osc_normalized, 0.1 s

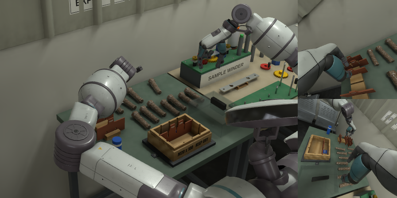R 756 -388 252, 1 0 -100, 51 86 0, 34, tips 22 21 153, 22 95 155, 8 55 93. L 935 42 134, 8 0 -100, -98 -17 -8, 8, tips 22 -38 153, 23 -79 155, 9 -54 92. Base. Camera -321 857 1126, 64 -54 -55, -63 -78 3

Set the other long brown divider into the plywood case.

[0.000, 0.000, 0.000, 0.000, 0.000, 0.000, 0.44, 0.000, 0.000, 0.000, 0.000, 0.000, 0.000, 0.000, 0.000, 0.000, 0.093, 0.057, -0.007, 0.009, 0.004, -0.001, 0.86, 0.000, 0.000, 0.000, 0.000, 0.000, 0.000, 0.000, 0.000, 0.000, 0.000, 0.000, 0.000]
